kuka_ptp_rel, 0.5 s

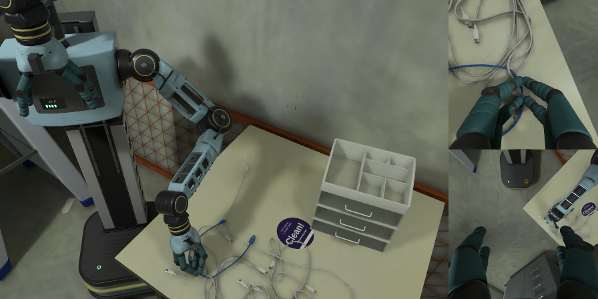R joints 140 -13 -102 41 -39 112 148, 403 77 1305, 0 0 -100, 0 100 0, 112, tips 19 -66 131, 19 66 131, -19 66 131, -19 -66 131. L joints 27 48 -48 97 -151 72 -24, 521 305 777, 39 17 -90, 41 -91 0, 0, tips 19 4 132, 19 -6 133, -19 -7 133, -19 8 133. Torso joints 709. Camera 1040 300 1698, -73 13 -67, 18 98 0

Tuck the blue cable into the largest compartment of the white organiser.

R: PTP_REL {A1 0.02, A2 0.06, A3 0.01, A4 0.10, A5 0.01, A6 -0.03, A7 0.03}
L: PTP_REL {A1 3.87, A2 3.78, A3 3.56, A4 7.88, A5 6.39, A6 9.20, A7 -0.10}
